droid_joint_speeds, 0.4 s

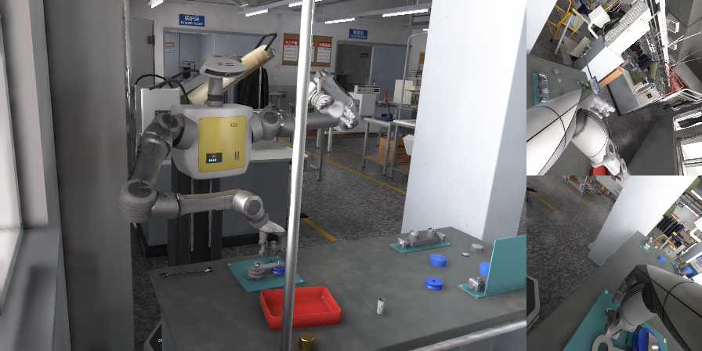R joints 52 45 -73 122 59 -51 4, 485 -9 31, -1 0 -100, 11 99 0, 5, tips 17 36 123, 18 66 124, 7 47 80, -11 44 71. L joints 48 86 2 139 -113 79 -23, 503 232 523, 70 -70 -15, -64 -70 31, 104, tips 9 10 133, 25 -112 135, 7 -113 135, -11 -113 131. Torso joints 774. Camera 1575 -855 678, -78 57 -25, 58 81 4

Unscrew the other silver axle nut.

[-0.14, 0.13, 0.23, 0.23, -0.45, -0.27, 0.82, 0.95, 0.000, 0.000, 0.000, 0.000, 0.000, 0.000, 0.000, 0.000, 0.000, 0.000, 0.000, 0.000, 0.01, 0.00, 0.00, 0.00, 0.00, 0.00, 0.00, 0.00, 0.000, 0.000, 0.000, 0.000, 0.000, 0.000, 0.000, 0.000, 0.000, 0.000, 0.000, 0.000, 0.000]
